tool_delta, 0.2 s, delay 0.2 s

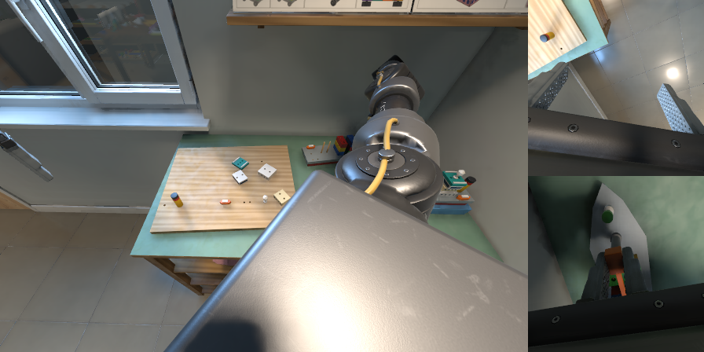R 475 549 683, 0 100 0, 14 0 -99, 17. L -404 250 166, 0 100 0, -62 0 -79, 110. Base. Head -52 50. Camera 661, 0 77 64, 100 0 0

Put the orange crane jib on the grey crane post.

R499502498501500500492 L500502500500500500500 B500500500
